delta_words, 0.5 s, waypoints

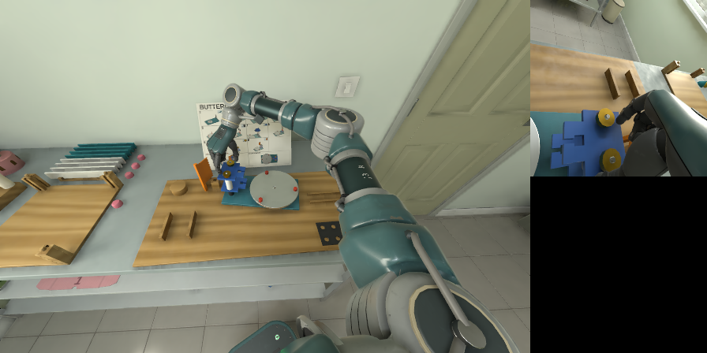R -136 424 464, 0 100 0, -61 0 -79, 47, tips 15 1 125, 17 83 126, 7 44 74, -10 40 66, -21 39 60. Base. Head -29 46. Camera 563, 0 72 69, 100 0 0

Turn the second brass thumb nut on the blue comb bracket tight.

R left 10 down 1 away 1 ccw 1 open 3t500501500i498508499m500500500r500500500l501500499 B500500501 E501500
